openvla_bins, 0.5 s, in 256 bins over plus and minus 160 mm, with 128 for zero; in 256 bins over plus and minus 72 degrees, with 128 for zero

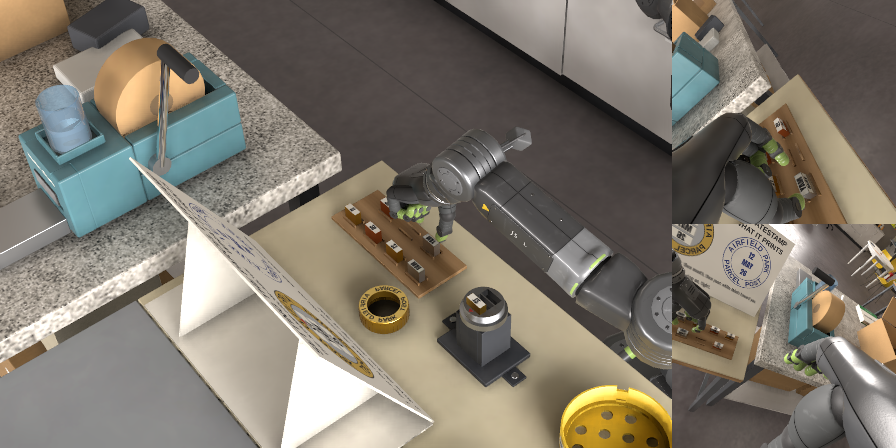R 196 -370 1566, 9 70 71, -93 31 -19, 96, tips 15 -12 123, 21 106 124, 4 106 125, -13 107 122, -28 104 102. L 133 0 1594, 9 70 71, 58 54 -61, 20, tips 15 -22 124, 15 -71 125, 6 -43 74, -10 -40 66, -21 -39 60. Base. Camera 1207, -9 -70 -71

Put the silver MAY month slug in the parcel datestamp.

128 128 128 128 128 128 255 128 128 128 128 128 128 128 128 128 128 128 128 128 128 128 130 138 137 128 128 128 52 128 128 128 128 128 128 128 128 128 128 128 128 128 128 128 128 128 128
